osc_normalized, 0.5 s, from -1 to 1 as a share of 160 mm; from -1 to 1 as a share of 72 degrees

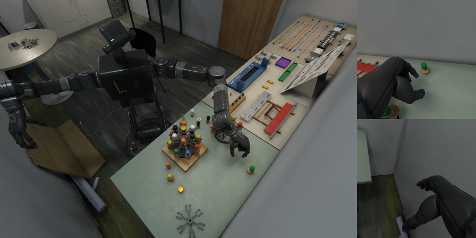R 399 -399 280, 3 20 -98, 99 -15 0, 96, tips 15 -12 123, 21 106 124, 4 106 125, -13 107 122, -28 104 102. L 623 500 107, 28 -10 -95, -33 -94 1, 20, tips 15 -23 124, 15 -71 126, 6 -44 74, -10 -40 66, -21 -39 60. Base. Camera 939 181 913, -60 7 -80, 20 98 -6

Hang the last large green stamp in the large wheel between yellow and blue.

[0.002, 0.002, 0.000, 0.000, 0.000, 0.000, -1.00, 0.000, 0.000, 0.000, 0.000, 0.000, 0.000, 0.000, 0.000, 0.000, 0.000, 0.000, 0.000, 0.000, 0.000, 0.000, 0.242, 0.315, -0.057, 0.000, 0.006, 0.135, 0.59, 0.000, 0.000, 0.000, 0.000, 0.000, 0.000, 0.000, 0.000, 0.000, 0.000, 0.000, 0.000, 0.000, 0.000, 0.000, 0.000, 0.000, 0.000]
